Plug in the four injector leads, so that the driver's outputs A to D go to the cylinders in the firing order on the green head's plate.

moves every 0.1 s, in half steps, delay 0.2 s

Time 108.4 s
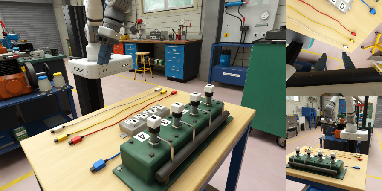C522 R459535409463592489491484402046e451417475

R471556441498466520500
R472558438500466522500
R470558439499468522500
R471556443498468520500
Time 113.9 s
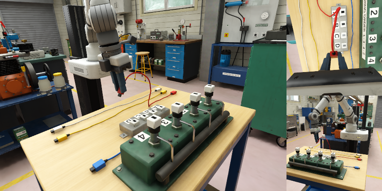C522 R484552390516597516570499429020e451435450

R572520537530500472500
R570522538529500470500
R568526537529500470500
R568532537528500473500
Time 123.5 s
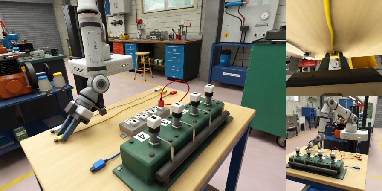C522 R424588373446567448570501428020e449460431

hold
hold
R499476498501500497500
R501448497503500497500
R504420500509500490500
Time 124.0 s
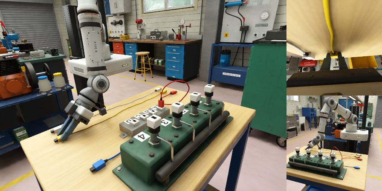C522 R424587373447567448570500428020e448458432

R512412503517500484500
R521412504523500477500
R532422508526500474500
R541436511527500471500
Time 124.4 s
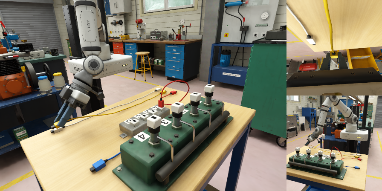C522 R426570373454577456570501428021e444442442

R547446513528500473500
R555456516528500473500
R562462519529500470500
R568468523529500470500
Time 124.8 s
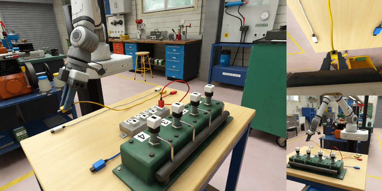C522 R436558376470591472570501428020e442432451

R573476523529498470500
R578484526529498470500
R581490527531500470500
R583496528531500470500
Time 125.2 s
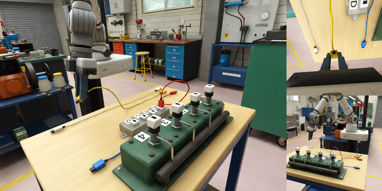C522 R451552380490599490570500429020e443430453

R583500528529500470500
R584504530529500470500
R584510530529500470500
R583514528529500470500
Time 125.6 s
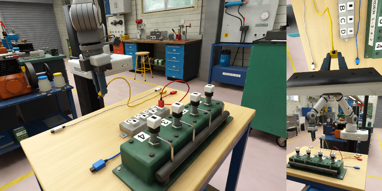C522 R468551385511599510570500429020e445433450

R582518528529500470500
R577520528529500470500
R574522527530500472500
R572526526530500472500
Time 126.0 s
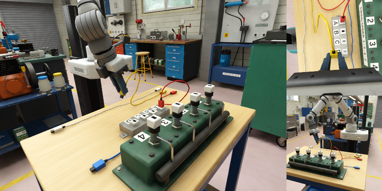C522 R485554391530591529570499429020e449441444

R572530526527500471500
R571540524521500478500
R570550521514500487500
R552550515
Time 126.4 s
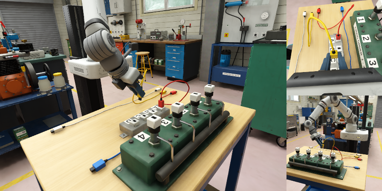C522 R500560396546577545570500429020e453453436

R530542509501500497500
R509522505
R501508502
hold
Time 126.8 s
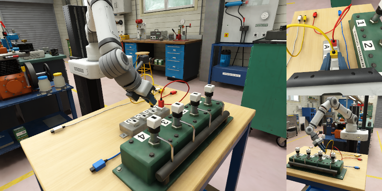C522 R507569398548574547570500429020e458460434

hold
hold
hold
hold
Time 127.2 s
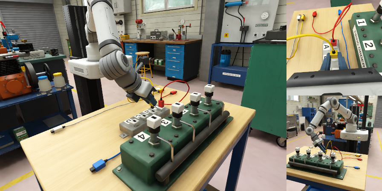C522 R507569398548574547570500429020e458460434

R500500500506500493500
R500500500512500488500
R500502500515500485500
R500500500513500486500
R501500502509500490500
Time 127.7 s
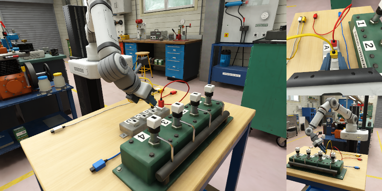C522 R507569398551569551570500429020e456464431

hold
hold
hold
R500506500
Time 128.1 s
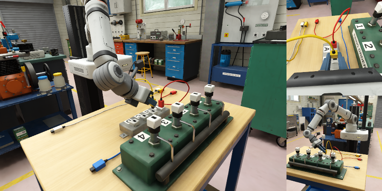C522 R507569398555563554570500429020e455466430

R500512500
R502514499
R502514499
R501516502
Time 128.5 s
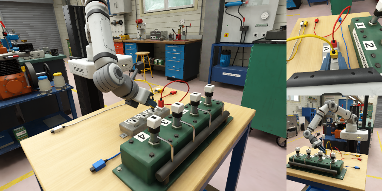C522 R507571398555563555570500429020e456468430

R498520501
R500514500
hold
hold
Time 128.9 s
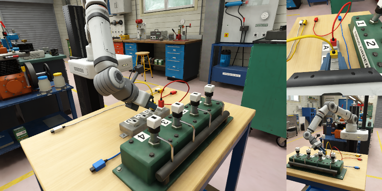C522 R507574398556563555570500429020e456470429

hold
R500512500
R500520500
R500524500
R500524500
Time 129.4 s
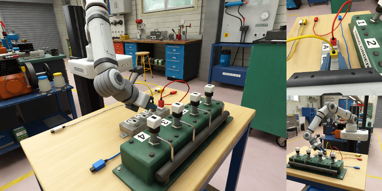C522 R507574398556562555570499429020e456471428

R500518500
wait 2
R500508500
R501498502
hold
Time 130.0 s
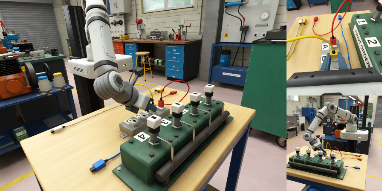C522 R507575398556562555570500429020e456472428

R500496500
hold
hold
R500496500500500500518
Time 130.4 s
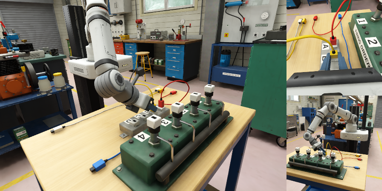C522 R507575398555563554570500429020e456470429

hold
hold
hold
hold
hold
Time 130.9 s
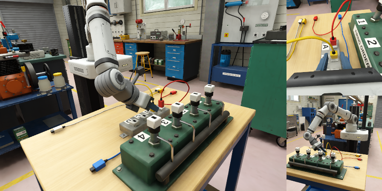C522 R508575398555563554570500429038e456470429

R492490497500500500513
R477474488498500501500
R464464481492500506500
R456468477480498515500
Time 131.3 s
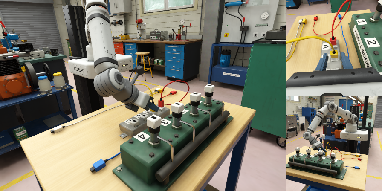C522 R506573397555564554570500429047e455469429

R456480479473496522500
R458488483470496526500
R458494483470496526500
R457494481470496526500
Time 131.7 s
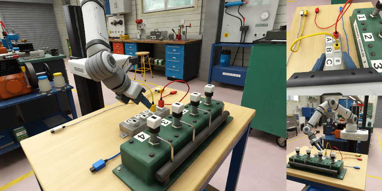C522 R497568393544579543572497430051e452457433

R458498477468496527500
R459500474467496525500
R458502472469496524500
R458502468470496526500
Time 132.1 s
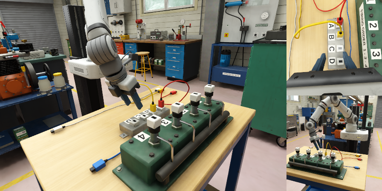C522 R488567388528593524574495433051e452448439

R460504463468496527500
R463506459468494527500
R465508454468496527500
R466508449470496526500
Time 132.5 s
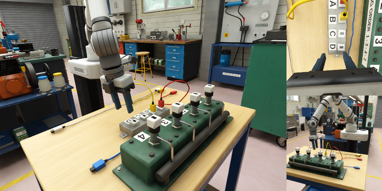C522 R480568381510599503578494437051e453444442

R468510446469496524500
R471512443467496525500
R475512441467496525500
R479514440468496527500
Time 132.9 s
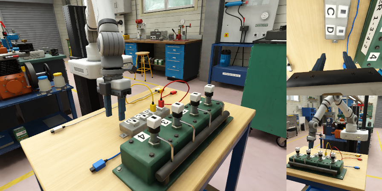C522 R473570370493598481580495441051e456445442

R479514440468496527500
R481514439468496527500
R483514440467496525500
R484516442467496525500
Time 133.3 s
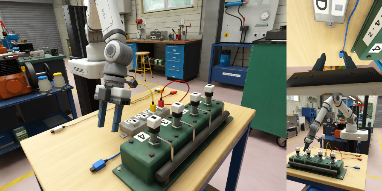C522 R469573357477588460583497445051e460452439

R486518445469496524500
R487520449471498523500
R490524456475498519500
R493528468485498511500
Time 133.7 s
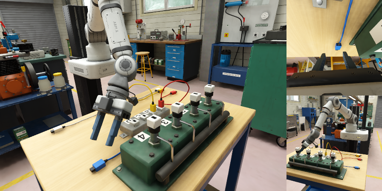C522 R466577346465573442585499448051e464462435

R494524481493500505500
R496512491
hold
hold
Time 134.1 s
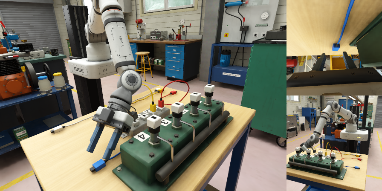C522 R465582341461567437585500448051e465469432

hold
R497508497498500501495
R495516493
R497522493498502501500
R498522494498502501500
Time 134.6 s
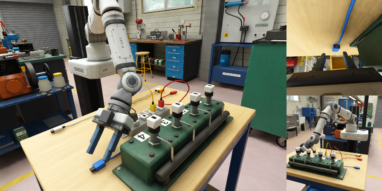C522 R465584341461566436585500448047e465471432

R499522498
R499518498
hold
R500504500
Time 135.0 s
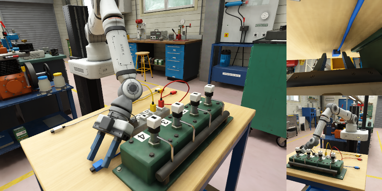C522 R464588340460566436585500447046e466475430

R500502500500500500460
R500502500500500500460
R500502500500500500460
R500502500500500500460
R501502497500498500466
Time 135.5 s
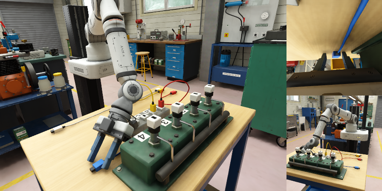C522 R464588340460565436585500447038e466476430

R501502497
hold
hold
hold
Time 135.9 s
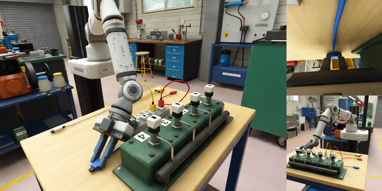C522 R464588340460565436585500448020e466476430

hold
R501478502505502496500
R505454507509502492500
R507440512518504486500
R511444521526504480500
R515452524531504476500
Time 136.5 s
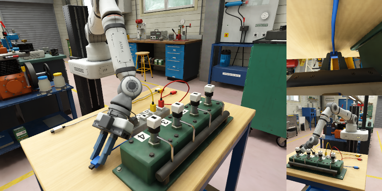C522 R465582341462569439585500447020e464468432

R517456530532504473500
R521460534532506473500
R525464537532506473500
R528470540532504473500
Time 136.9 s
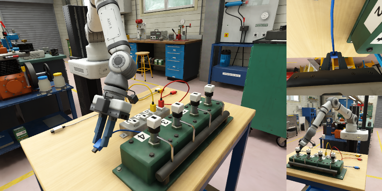C522 R468573346474586457583497444020e459457436

R529472542532504473500
R530476546535504474500
R531478548535504474500
R534480549532504473500
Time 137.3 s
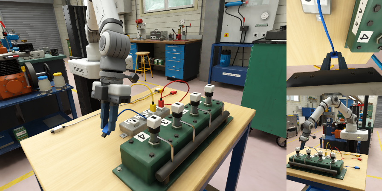C522 R474566354489597478580495440020e456452438

R533484551532506473500
R534486551532506473500
R534490549534504473500
R534492549534504473500
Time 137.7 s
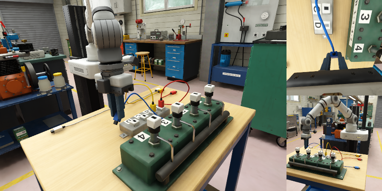C522 R481562364507600501577495436020e454451438

R532496550533504475500
R530498546533504475500
R530498546533504475500
R529502542532506473500
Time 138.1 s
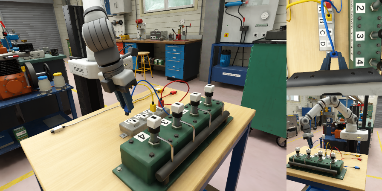C522 R488560374525594523574496433020e452454435

R529504542530506474500
R529514544527504478500
R532526545523502482500
R526536535513502490500
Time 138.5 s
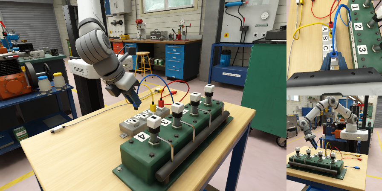C522 R494561383543581541571499429020e450459432

R513536521
R504522509
hold
R500500500
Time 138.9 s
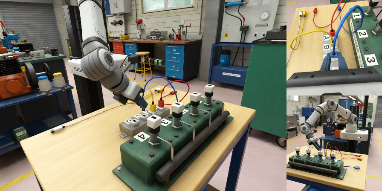C522 R498568389548574547570500429020e452463430

hold
hold
R500506500498500501500
R501514502497500503500
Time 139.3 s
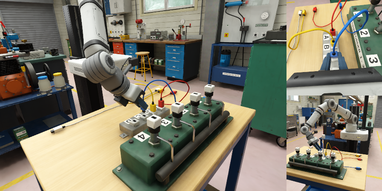C522 R498568389548574547570500429020e452463430

R502518504
R503518501
R500520500
R500520500
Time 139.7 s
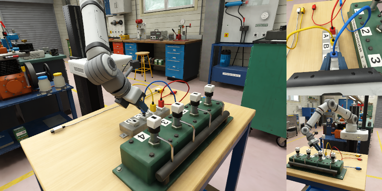C522 R499571390547576546570500429020e453465430

hold
R500510500
hold
hold
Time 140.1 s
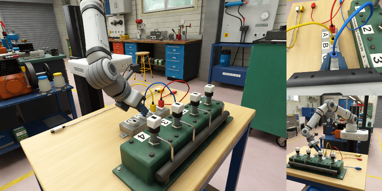C522 R499573390547575546570500429020e453466429

R500512500
R500520500
R500524500
R500526500
hold
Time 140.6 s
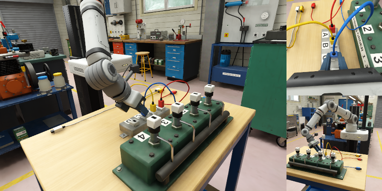C522 R499574390548575546570500429020e453468429

hold
R500508500
R500500500
R500498500
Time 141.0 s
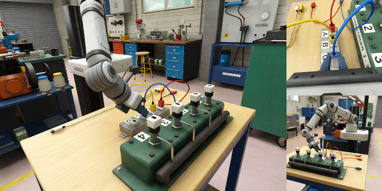C522 R499575390547575547570500429020e453468429

hold
hold
hold
hold
R500496500
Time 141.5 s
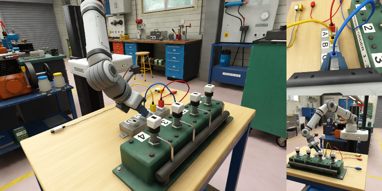C522 R499575390546576546570500429020e453467429

hold
hold
R499496498500500500518
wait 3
R499500503
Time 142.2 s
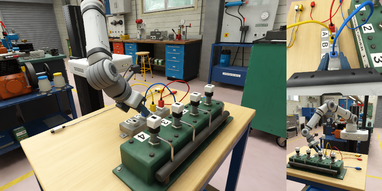C522 R499574389546576546570500429038e453467429

hold
R493490494500500500508
R480472484498500501500
R465462474492500506500
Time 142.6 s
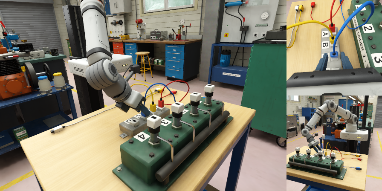C522 R498574389546576546570500429038e453466429

R452466464483500516500
R446476460478500525500
R445484462475500528500
R442490466473502529500
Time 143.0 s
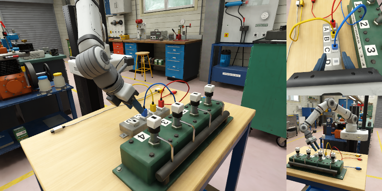C522 R489567382539584538570500429046e450460432

R439494469471502530500
R436498471471500530500
R431502475473500529500
R427504481473502529500
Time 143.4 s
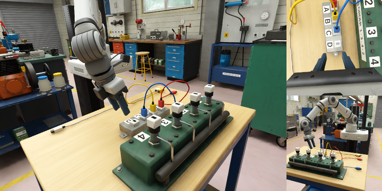C522 R477566376520596520569500428046e448452436

R425506486474502531500
R422506494472500531500
R420510501472500531500
R417512509473502529500
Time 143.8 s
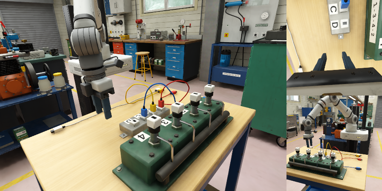C522 R462567372500600501569501428046e446445440

R417514515473502529500
R420514521473500529500
R426514525475500528500
R431516527477500527500
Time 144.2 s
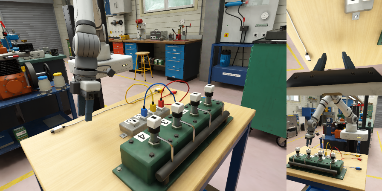C522 R444570375480596481568500427046e444440443

R435516525476502525500
R437516527476502525500
R438516528477502527500
R440518528475500528500
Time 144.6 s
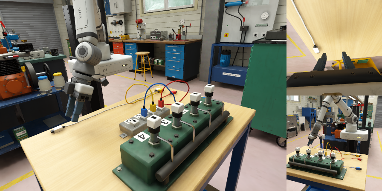C522 R431573381463587467568500426046e444440444

R444522526472500527500
R449526524473500524500
R461528516481500517500
R472530510491500510500
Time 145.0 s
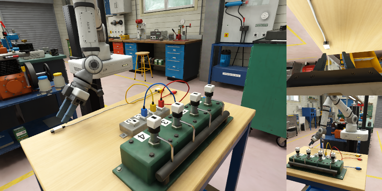C522 R419578387448571452568500426046e444446439

R484522504
hold
R500500500
hold
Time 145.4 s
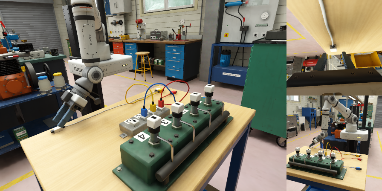C522 R415582388445567450568500426046e444451435

R500500500500500500488
R497508497
R491520495501500497500
R490528496
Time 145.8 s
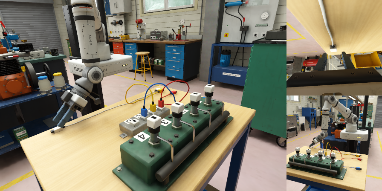C522 R415583388445567450568500426035e444452435

R495528498
R498518501
hold
hold
